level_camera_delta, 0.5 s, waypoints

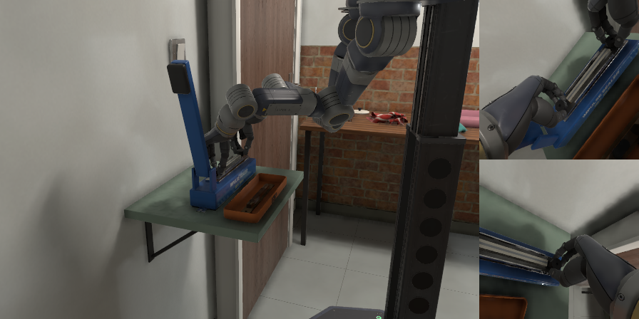R 3 389 1275, 0 100 0, -81 0 58, 16, tips 19 30 124, 24 65 126, 3 57 124, -10 43 56, -22 42 51. L -70 388 1092, 0 100 0, 73 0 -69, 18, tips 13 -30 124, 25 -60 125, 5 -64 126, -10 -43 56, -22 -42 51. Base. Camera 477, 0 31 95, 100 1 0

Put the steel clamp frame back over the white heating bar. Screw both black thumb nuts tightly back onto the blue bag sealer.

R499500499500499500523t497489500i499510499m499514501r500499504l500499504 L502499502500501499524t502512500i499486500m501488499r500501503l500502504 B500500500
